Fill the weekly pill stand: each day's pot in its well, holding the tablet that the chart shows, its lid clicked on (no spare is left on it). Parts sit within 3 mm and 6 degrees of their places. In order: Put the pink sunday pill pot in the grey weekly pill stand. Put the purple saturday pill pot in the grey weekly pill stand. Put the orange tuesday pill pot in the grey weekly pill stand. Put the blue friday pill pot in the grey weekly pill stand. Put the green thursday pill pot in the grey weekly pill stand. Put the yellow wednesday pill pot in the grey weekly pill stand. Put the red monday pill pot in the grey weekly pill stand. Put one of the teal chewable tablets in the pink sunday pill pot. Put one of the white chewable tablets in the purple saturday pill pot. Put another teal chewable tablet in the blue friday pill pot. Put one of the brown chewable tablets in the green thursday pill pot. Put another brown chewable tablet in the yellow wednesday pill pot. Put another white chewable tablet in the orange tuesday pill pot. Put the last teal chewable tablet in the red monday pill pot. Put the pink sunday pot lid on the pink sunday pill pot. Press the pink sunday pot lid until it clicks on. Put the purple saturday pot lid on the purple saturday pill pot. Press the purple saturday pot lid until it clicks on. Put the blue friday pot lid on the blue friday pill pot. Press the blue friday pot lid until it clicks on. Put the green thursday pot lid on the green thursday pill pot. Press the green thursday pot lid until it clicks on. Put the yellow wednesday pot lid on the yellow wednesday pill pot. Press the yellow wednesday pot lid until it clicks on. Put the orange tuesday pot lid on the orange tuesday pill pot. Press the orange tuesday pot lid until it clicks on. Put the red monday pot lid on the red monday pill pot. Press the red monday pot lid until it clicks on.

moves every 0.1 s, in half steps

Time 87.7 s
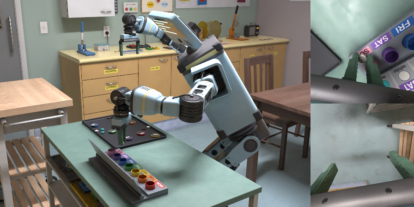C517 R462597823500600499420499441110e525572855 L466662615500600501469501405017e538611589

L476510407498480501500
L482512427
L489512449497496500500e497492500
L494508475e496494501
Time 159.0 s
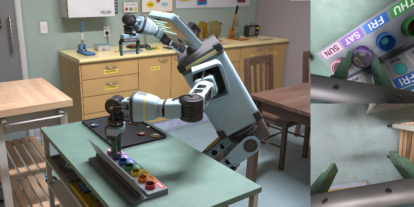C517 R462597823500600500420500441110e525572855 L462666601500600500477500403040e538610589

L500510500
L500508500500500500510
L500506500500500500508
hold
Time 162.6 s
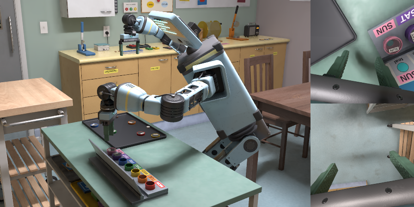C517 R462597823500600500420500441110e525572855 L450659634500600500480500402055e518613599

L460498607500494500500e432508556
L460498607500494500500e432502560
L460500607501494502500e432504567
L460502607501494502500e438504571
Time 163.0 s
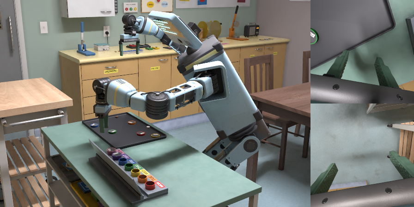C517 R462597823500600500420500441110e525572855 L441659657500600500485500401055e503615612

L460502607
L460504607500496500500
L461504604500494500500
L460506607501494502500
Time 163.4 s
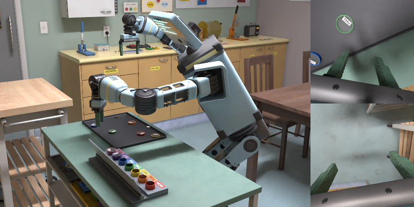C517 R462597823500600500420500441110e525572855 L432660679501600500489500401055e491615630

L460508607501494502500
L461510604e465492603
L462518603500496500500e472494610
L465526593e483496605
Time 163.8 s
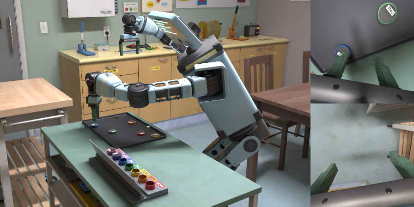C517 R462597823500600500420500441110e525572855 L424662702501600500492500400055e483614653

L476534566500498503500
L485534535
L494524512
L498510504
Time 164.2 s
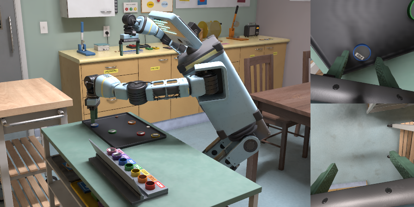C517 R462597823500600500420500441110e525572855 L420669712500600500494500400055e482616665

hold
hold
L499514498
L499530498
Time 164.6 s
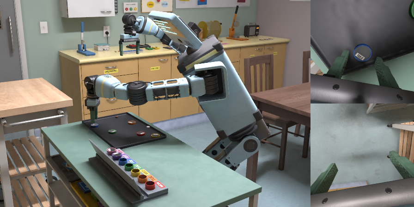C517 R462597823500600500420500441110e525572855 L420670712499600500493500400055e482616665

L500534500
L500530500
L500518500
hold
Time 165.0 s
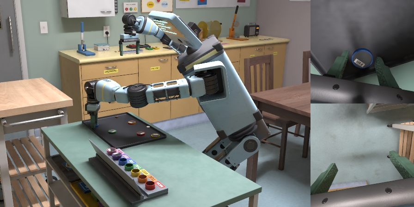C517 R462597823500600500420500441110e525572855 L420676712500600500493500400055e482620666

hold
L500500500500500500481
hold
hold
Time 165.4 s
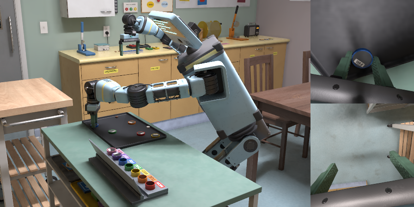C517 R462597823500600500420500441110e525572855 L420676712499600500493500400041e482619666

hold
hold
L500500500502500499494
hold
hold
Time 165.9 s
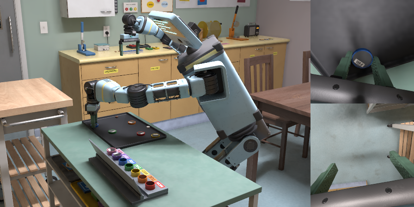C517 R462597823500600500420500441110e525572855 L420676712500600501493501400041e482620666

L500478500
L502454496
L507428483
L515418462500502500500
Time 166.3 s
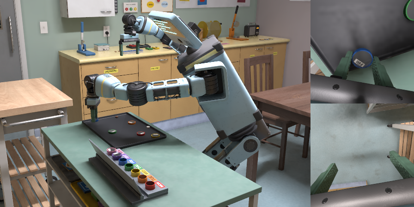C517 R461597823500600499420500441110e525572855 L421665709500600500493500400041e482616663

L525430436
L535458411499504498500e517486400
L542480397499504498500e526494388
L543490394499504498500
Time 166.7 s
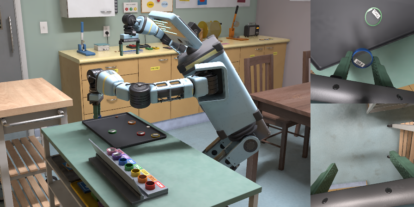C517 R461597823500600499420500441110e525572855 L429656690499600500491500400041e485612643

L543496394500504497500
L543496394500504497500
L543498394500504500500
L542496392500506500500
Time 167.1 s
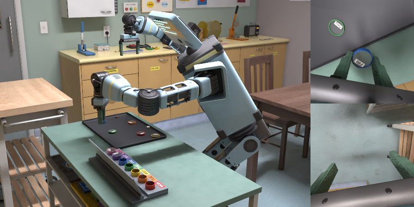C517 R461597823500600499420499441110e525572855 L438655667499600500487500401041e496614622

L543496394e563490419
L543498394499504498500
L542500392499506498500
L541502395499506498500
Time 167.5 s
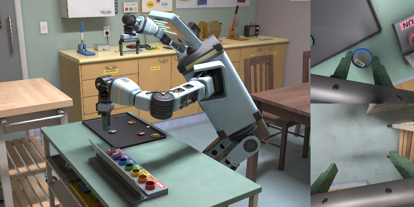C517 R462597823500600499420499441110e525572855 L447655644500600500483500401041e510613605

L541500395500504500500
L543502394500504500500
L542502392500504500500
L543504394499504498500
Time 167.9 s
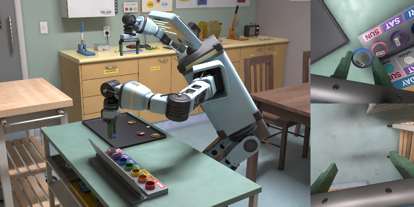C517 R462597823500600499420500441110e525572855 L456655622500600500480500402041e526611594

L543504394499504498500
L543506394500504500500
L541506395500504500500
L540506401
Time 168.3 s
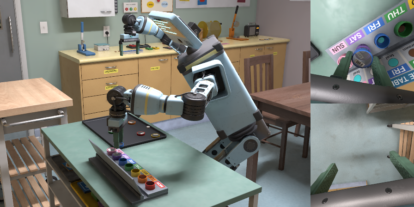C517 R462597823500600499420499441110e525572855 L465656599500600500477500403041e540608588

L531504422
L522502445498502501500
L512500472
hold
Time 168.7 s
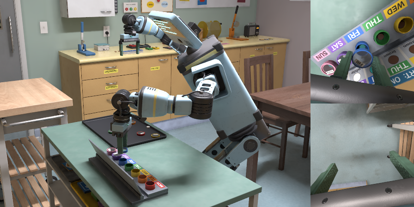C517 R462597823500600499420500441110e525572855 L469657589499600500476500403041e547607586

L500500500
hold
L500504500
L500524500
L500544500
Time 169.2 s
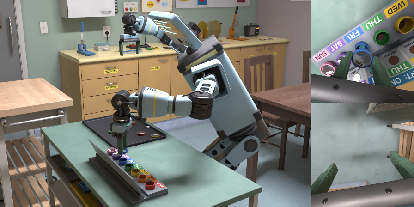C517 R462597823500600500420500441110e525572855 L469659589500600500476500403041e547607586

L500544500
L500532500
L500520500
L500514500
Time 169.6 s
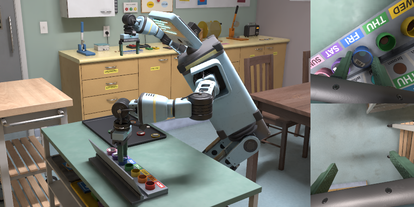C517 R462597823500600500420500441110e525572855 L469666589500600500476500403041e547608586

L500510500
L500508500500500500510
L500504500500500500507
hold
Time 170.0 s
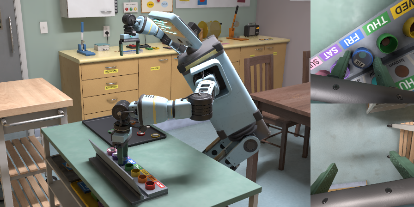C517 R462597823500600500420500441110e525572855 L469668589500600500476500403048e547608586

hold
L500498500
L500488500
L500480500
L500484500
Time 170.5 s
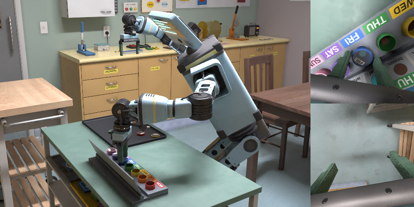C517 R462597823500600500420500441110e525572855 L469666589500600500476500403048e547608586

hold
hold
hold
L500502500500500500476
hold
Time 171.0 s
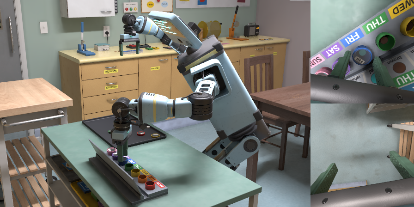C517 R462597823500600500420500441110e525572855 L469665589500600500476500403040e547608586

L500500500
hold
hold
hold
L500504500
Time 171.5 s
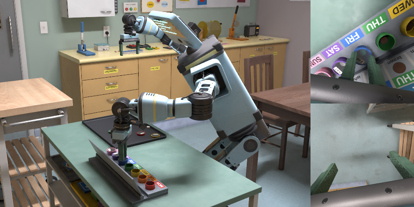C517 R462597823500600500420500441110e525572855 L469665589500600500476500403024e547608586

L500512500
L500518500
L500520500
L500526500
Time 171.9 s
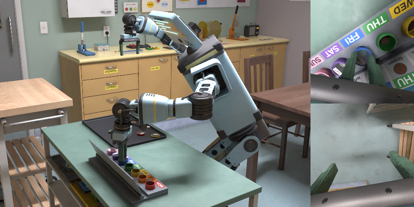C517 R462597824500600499420499441110e525572855 L469666589499600500476499403024e547608586

L500530500
L500530500500500497500
hold
hold
L502512499
